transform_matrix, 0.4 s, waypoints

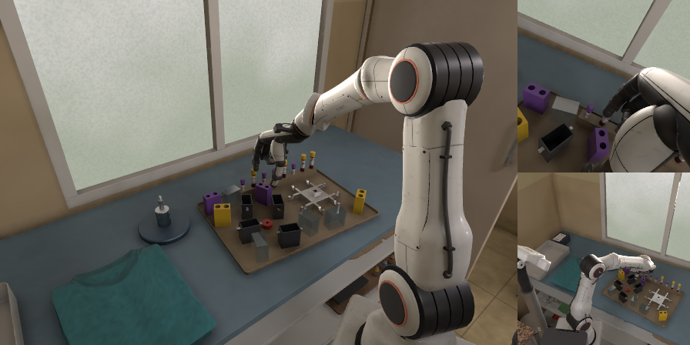R 556 -344 144, 12 19 -97, 88 -48 2, 56, tips 22 14 177, 22 120 178, 9 62 105, -14 57 94, -30 56 85. Base. Camera 121 467 709, 42 -74 -52, -87 -50 1
matrix: 0.468 0.875 0.123 0.556 0.855 -0.483 0.190 -0.344 0.226 0.016 -0.974 0.144; gripper: 0.056; thumb: 0.022 0.014 0.177; index: 0.022 0.120 0.178; middle: 0.009 0.062 0.105; ring: -0.014 0.057 0.094; little: -0.030 0.056 0.085
base: 0.000 0.000 0.000

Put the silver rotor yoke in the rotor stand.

matrix: 0.475 0.880 0.018 0.443 0.879 -0.476 0.032 -0.463 0.037 0.001 -0.999 0.123; gripper: 0.058; thumb: 0.022 0.013 0.177; index: 0.021 0.121 0.178; middle: 0.009 0.062 0.106
